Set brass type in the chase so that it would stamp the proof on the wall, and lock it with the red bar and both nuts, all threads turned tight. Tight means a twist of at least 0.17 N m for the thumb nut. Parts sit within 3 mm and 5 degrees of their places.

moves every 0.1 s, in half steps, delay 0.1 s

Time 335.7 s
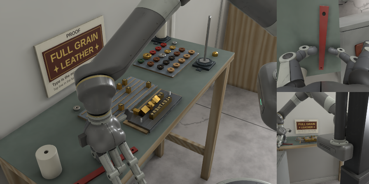C535 R472658382502600498563497422031t500471658i530625657m500526660r470625657e542535426

R500480500
R500470500r500501499
R502470504502502499500i500504496r500504496
R505478513502508499500i500505496
R509480531502518499500
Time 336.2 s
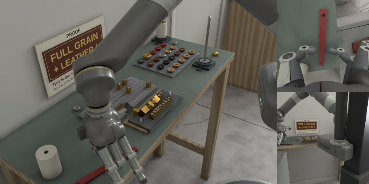C535 R472652383501600498561498421031t500471658i530622659m500526660r470622659e545531426

R515472557501534497500i500503497
R519464576502548495500r500502498
R521464586505554491500
R523470586505554485500
R521478585503554481500r500505496
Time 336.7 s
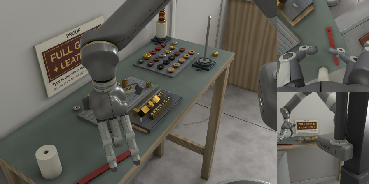C535 R478643403507600499522498402031t500471658i530625656m500526660r470621660e552523432

R520486587501554478500
R519492590499554472500r500503497
R519500590493554468500
R518506588490556465500
R520510589485554465500
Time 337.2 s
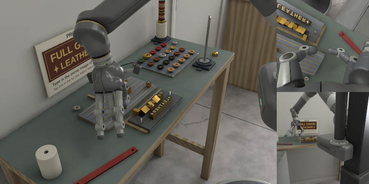C535 R483642427530594486469496405031t500471658i530625656m500526660r470625657e549528443

R520516583481550465500e467554562
R517520571480542469500
R511516545485526480500
R506508524491514489500
R503502507
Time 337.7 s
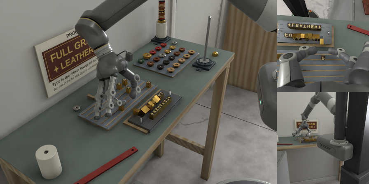C535 R487645442542582461439494421031t500471658i530625656m500526660r470625657e543539457

hold
hold
hold
R504516498493500490500t500505500m500495500
R507530495488500481500
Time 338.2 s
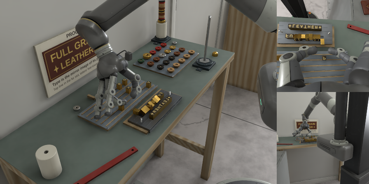C535 R488646442545580459438495421030t500472658i530625656m500525660r470625657e541542457

R509534492492500486500t500505500
R512524488t500501499i500499501m500497498r500499501
R513514490t500505497i500494505m500490495r500494505
R507508495t500499499i500499501m500498499r500500501
R501506497t500504498i500496503m500493497r500497503
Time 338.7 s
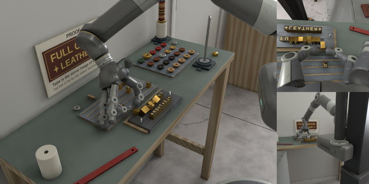C535 R490652440549575457438496422015t500478656i530622659m500516657r470622660e538547458

R503504497t500500502i500503498m500505503r500503497
hold
hold
Rt500499500r500503497
Rr500503497
Rt500505500m500496500r500505495
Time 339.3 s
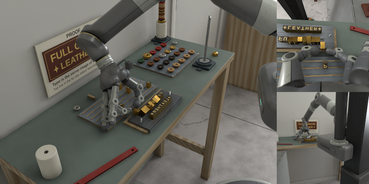C535 R490652440549575457438496422020t500477658i530625657m500520660r470619662e538547458

Rm500495500
R498498501t500505500m500495500
Rt500504500m500495500
Rt500499500m500499500
Rt500501499i500498502m500497498r500504496
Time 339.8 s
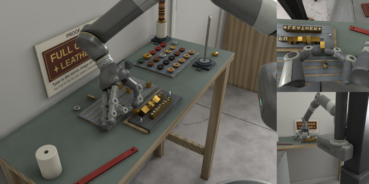C535 R490652440549575457438496422008t500483658i530625657m500514660r470619662e538547458

Rt500502500i500499500m500499500r500506495
Rt500501499m500498499r500505495
Rt500502498i500497503m500495498r500502499
Rt500502498i500495504m500494497r500494505
Rt500503498i500493506r500492506
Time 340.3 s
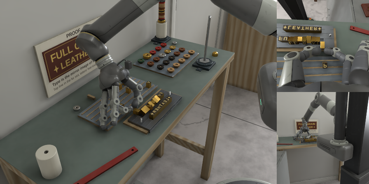C535 R490652440549575457438496422007t500483658i530619662m500513659r470621660e538547458

Ri500492506r500492506
Ri500492506r500492506
Ri500493505r500492505
Rr500492505
Ri500498501r500492505
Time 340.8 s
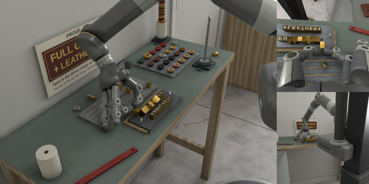C535 R490652440549576456438495422007t500483658i530608670m500513659r470612667e539546458

Rr500492505
Ri500499500r500492505
Ri500497502r500492505
Ri500495503r500492505
R503500501504498500500
